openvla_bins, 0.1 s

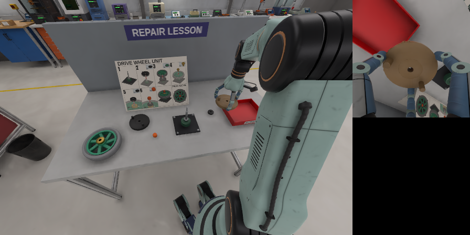R 279 -92 649, 0 66 75, -93 26 -24, 109, tips 0 -65 148, 54 30 147, -53 30 147. Base. Camera 556, 0 -66 -75

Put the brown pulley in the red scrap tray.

148 128 136 127 132 133 169 128 128 128 128 128 128 128 128 128 128 128 128
